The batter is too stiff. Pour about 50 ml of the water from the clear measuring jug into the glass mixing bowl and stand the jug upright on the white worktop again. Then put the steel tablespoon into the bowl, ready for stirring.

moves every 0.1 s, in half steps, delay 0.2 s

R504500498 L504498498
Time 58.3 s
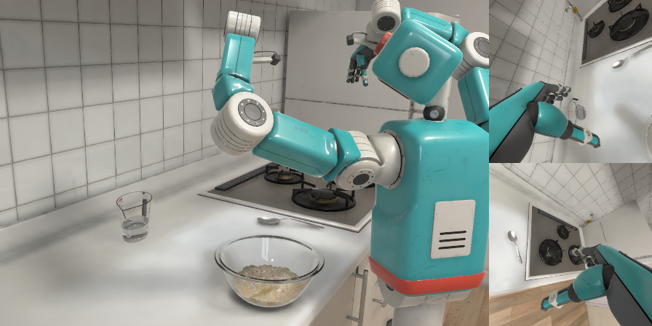C515 R565524528500600500477500597063t510492581i514569582m503570583r492570580l481569568e619509507 L495534497500600500522500403064t510508581i514431582m503430583r492430580l481431568e499535442

hold
Lr500507501l500501501
Li501500500m501500500r500528496l501516505
Li502500500r501542478l504536497
Lm501500500r502534465l505541479
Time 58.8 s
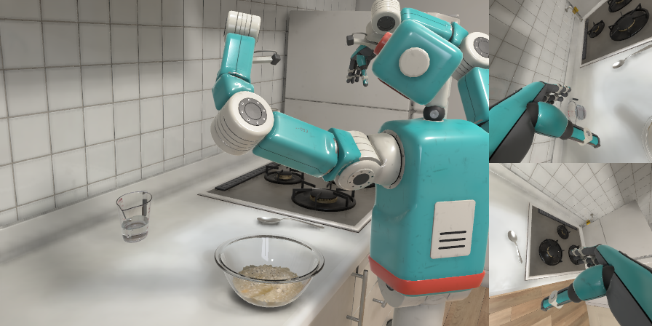C515 R565524528500600500477500597063t510492581i514569582m503570583r492570580l481569568e619509507 L495534497500600500522500403064t510508581i514431582m503430583r492440581l482435570e499535442

Lm501500500r501515471l503526470
Lr500503486l501508475
Lr500500497l500500490
Lt500498501i500501501m500502500r500500498
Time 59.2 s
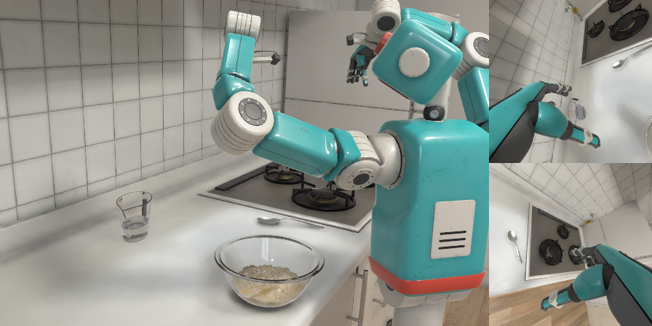C515 R565524528500600500477500597063t510492581i514569582m503570583r492570580l481569568e619509507 L495534497500600500522500403064t510508581i516431582m504430583r493474547l486475544e499535441

L500504500501498502500i500502501l501500499
L495510503501494502500t500499500m500501500r500500497l500499498
L485520510504486503500t500493502i500503501m500504501
L475532518506478506500t501475502i499511502m500513500l500500498
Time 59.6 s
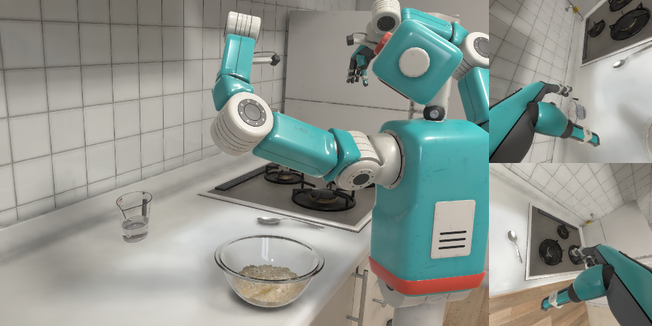C515 R565524528500600500477500597063t510492581i514569582m503570583r492570580l481569568e619509507 L495535498500600500523500403064t510506582i516432583m504432583r493474545l486475541e499535442

L466542525506472508500t500496501i500501500m500501500
L460550530507468510500t500483499i499506501m500507499r500500499l500500499
L459554533509466509500t499510498i500498499m500497500r500499500l500500501e481578553
L459554533510464511500t500495500i500503501m500509499l501500500e490580557
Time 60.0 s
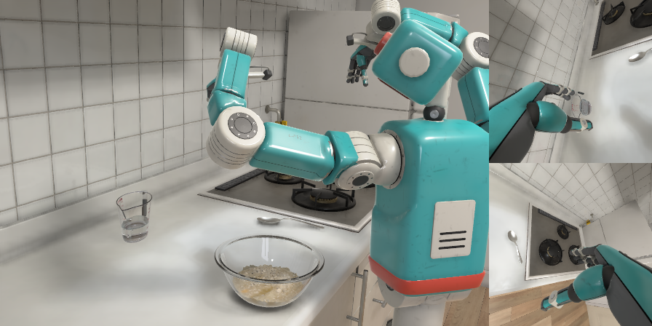C515 R565524528500600500477500597063t510492581i514569582m503570583r492570580l481569568e619509507 L487544503494600504542506409045t510493584i515438584m504438583r493474543l486475539e495545446

L458554531510462511500t501482497i500511500m500513498r500500498l501500499
L457554530508464511500t500504499i500499499m500499500r500501500l501500500
L457552530507464510500m500494500r500500501l500500501
L458554531507464510500t500512499i501498498m500495501r500500501l500500501
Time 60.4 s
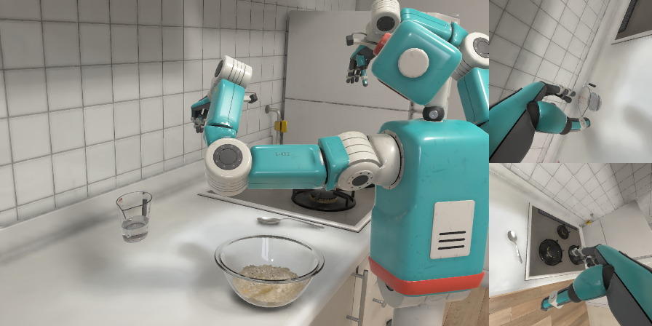C515 R565524529500600500477500597063t510492581i514569582m503570583r492570580l481569568e619509507 L477555511486599508563515424026t510482583i515446585m504448582r493474542l486474538e494559455

L456554532510464511500t500505499i500501499m500499500
L456554532510466511500t500502499i500499499m500501500
L456554532509464509500t500498500i500501500m500502500
L457554534509464509500t501488499i500505500m500506499r500500499l500500499
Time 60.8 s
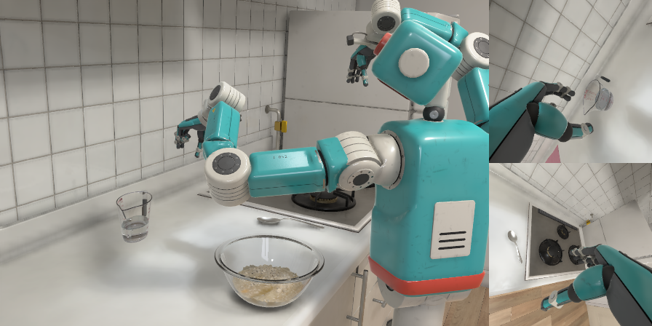C515 R565524528500600500477500597063t510492581i514569582m503570583r492570580l481569568e619509507 L467567518478597509579524444044t510495582i515442583m504442583r493474544l486474539e495563458

L457554534508464511500t500497500i500505500m500503500r501500500l500499500
L458552531508464511500t501482496i499510499m500509498r500500499l500500499
L461550530507466510500t499503500i500501500m500500501r500500501l500500501
L465544528506470508500i501500500m500500501
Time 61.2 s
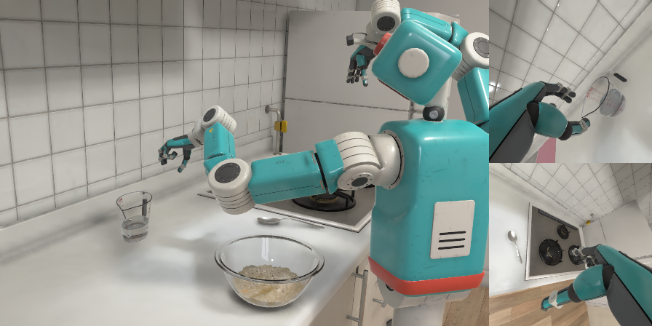C515 R565524528500600500477500597063t510492581i514569582m503570583r492570580l481569568e619509507 L459577525470595508588531465033t510489582i515446583m504446582r494474543l486474539e497569465

L473534521506478506500
L482522514505484504500t500504501i500499500m500499500
L493512504
L499502498501496502500
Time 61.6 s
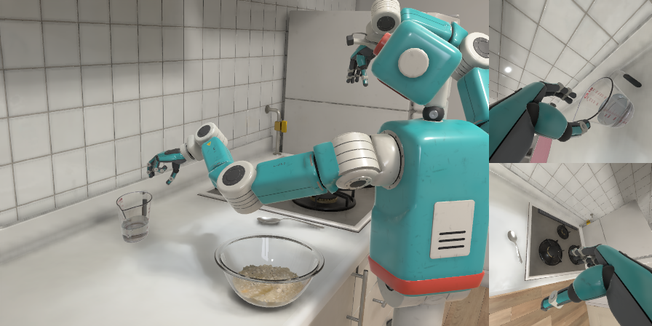C515 R565524529500600500477500597063t510492581i514569582m503570583r492570580l481569568e619509506 L451587531464593505592537485034t509491582i516447583m504447583r494474544l486474540e502573477

hold
hold
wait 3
L506496494
L508496494
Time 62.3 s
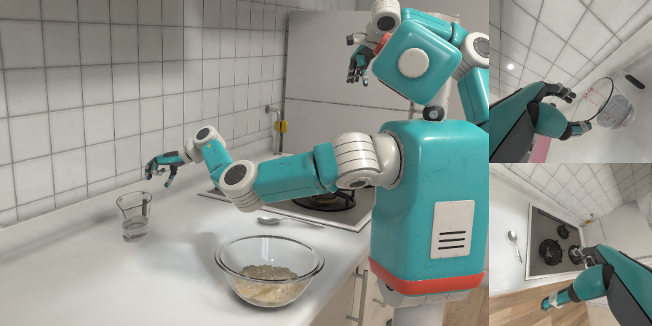C515 R565524528500600500477500597063t510492581i514569582m503570583r492570580l481569568e619509506 L450587531463593505592537487035t510492582i515447583m504447583r494474544l486474540e502573478

hold
hold
hold
L497506499501502502500
L491516500
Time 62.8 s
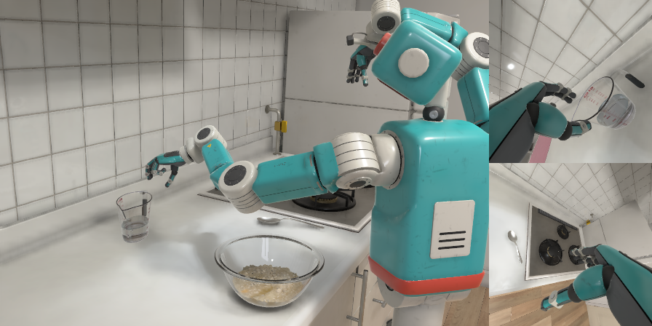C515 R565524528500600500477500597063t510492581i514569582m503570583r492570580l481569568e619509506 L451587531463593505592537487035t510492582i515447583m504447583r494474544l486474540e502573478

L482530500500502500500
L478540501500502500500t500498499i500501500m500501499
L482544500500502500500t500499500m500501500
L490542498500502500500t500499500
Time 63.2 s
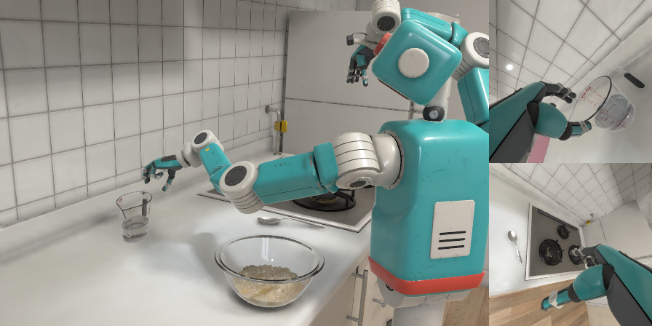C515 R565524528500600500477500597063t510492581i514569582m503570583r492570580l481569568e619509506 L447592532463593506592538486035t510491582i515447583m504447583r494474544l486474540e503574479

L496538497t501493499i500503500m500503500r500500499l500500499
L503534496t500499500i501500500m500501500
L504524495i500501500m500501500
L504514495
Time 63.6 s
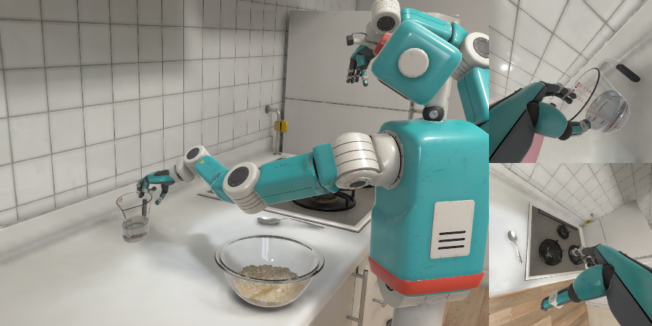C515 R565524528500600500477500597063t510492581i514569582m503570583r492570580l481569568e619509506 L445601532463593506591537485029t510487582i515449583m504449583r494474544l486474539e504575481

L505506497
Lr500500501
hold
Lt500495500i500505500m500505500
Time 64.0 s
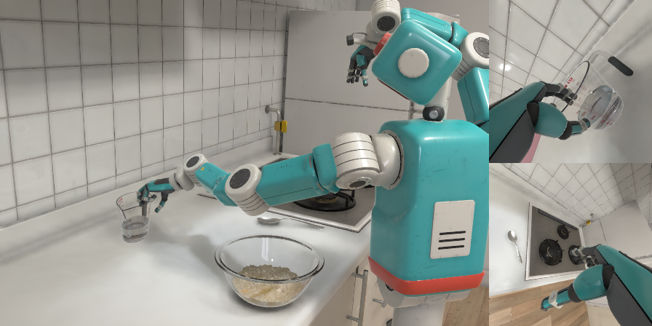C515 R565524528500600500477500597063t510492581i514569582m503570583r492570580l481569568e619509506 L445604532463593506591538485030t510489582i515449583m504449583r494474543l486474539e505576482

hold
Lt500495500i500505500m500505500
Lt500495500i500504500m500505500
Lt500495500i500504500m500505500
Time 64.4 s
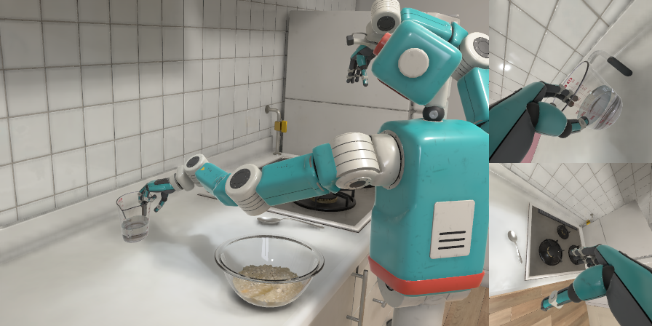C515 R565524528500600500477500597063t510492581i514569582m503570583r492570580l481569568e619509506 L445604532463593506591538485021t510485582i515454583m504454583r494474544l486474539e505576482

Lt500495500i500504500m500505500
Lt500495500i500505500m500505500
Lt500495500i500505500m500505500
Lt500495500i500505500m500505500
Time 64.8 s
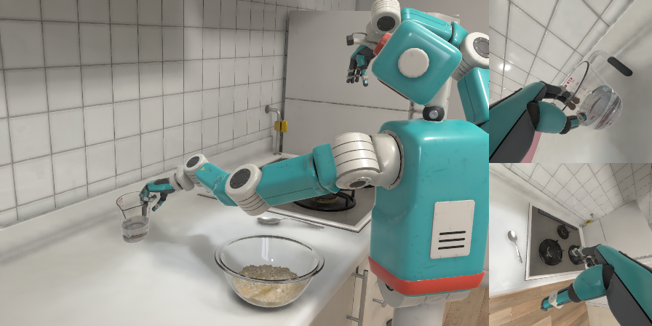C515 R565524528500600500477500597063t510492581i514569582m503570583r492570580l481569568e619509506 L445604532463593506591538485010t510479582i515459583m504460583r494474544l486474539e505576482

Lt500494500i500505500m500506500
Lt500494500i500505500m500500499
Lm500502499
Lt501489496i499505498m499506497r500500499
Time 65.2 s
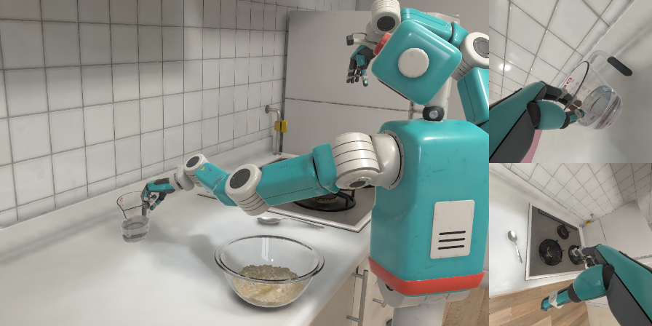C515 R565524528500600500477500597063t510492581i514569582m503570583r492570580l481569568e619509506 L445604532463593506591538485002t510475583i516463583m504464584r494474544l486474539e505576482

Lt502482490i497510495m499511494r500500498l501500498
Lt503477486i497512493m499513492
Lt503478487m499512493r500500498
L505496493t503477488i497512494m498513493r500500498l500500498
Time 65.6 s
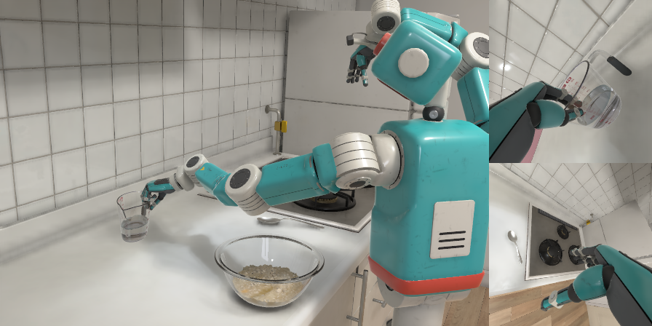C515 R565524528500600500477500597063t510492581i514569582m503570583r492570580l481569568e619509506 L445604532463593506591537485000t510473582i515464583m505464583r494474542l486474538e505576482

L505494488500502500500
L506494481501506502500r500500498
L508494468501510502500
L509494457500514500500t505476487i495509496r500500498l500499499
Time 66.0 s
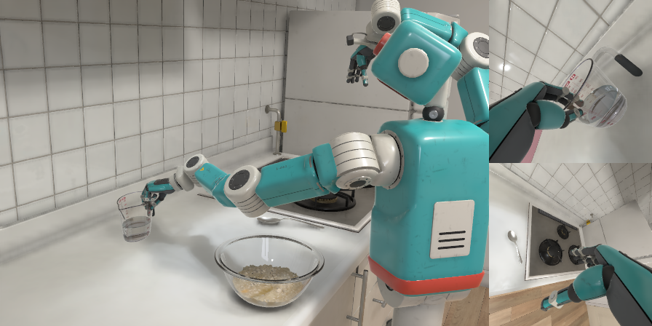C515 R565524528500600500477500597063t510492581i514569582m503570583r492570580l481569568e619509506 L445604531463593506591537484000t509473582i519466582m504464583r494474540l486474536e505576480

L511494449500518500500
L513494443500522500500t507476486m498515491l500499499
L512494442500524500500e477466417
L510496443500522500500t508476487r500499499l500499499
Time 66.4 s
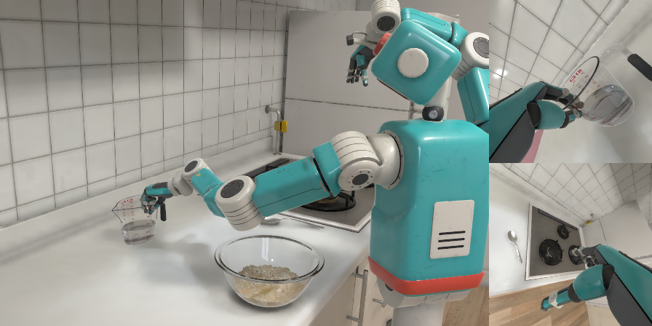C515 R565524528500600500477500597063t510492581i514569582m503570583r492570580l481569568e619509506 L446604522464593511589538474000t508473582i518468582m505463584r494474539l486473535e501578467

L508496446500520500500
L511498453500518500500t508476487i495509495
L513500461500518500500e495460464
L513500464499516498500e505492463
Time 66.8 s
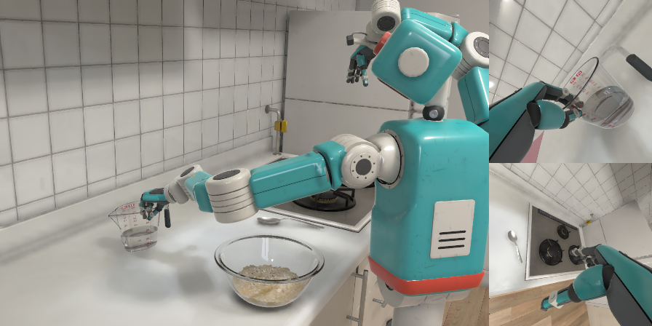C515 R565524528500600500477500597063t510492581i514569582m503570583r492570580l481569568e619509507 L447603512466593517584538461000t508473582i518467582m505463584r494473538l486472534e496568451

L508498460500514500500e512514459
L506496452500516500500t509476487i500509496r500499499
L507496444498520501500
L508496442498522501500
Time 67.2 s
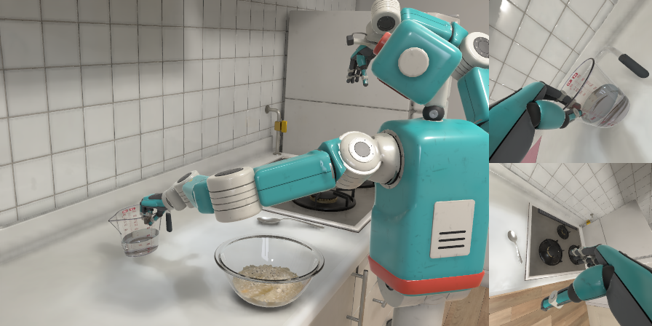C515 R565524529500600500477500597063t510492581i514569582m503570583r492570580l481569568e619509507 L449604505469593520579537451000t509473582i513465582m505464584r494473538l486472534e497565442

L506496443501524502500
L506498443500524500500t504477487i500512494e518490461
L507500444500522500500t502478488i500513494m499512493e514480467
L505500450500520500500t499479489m499510494e515482472
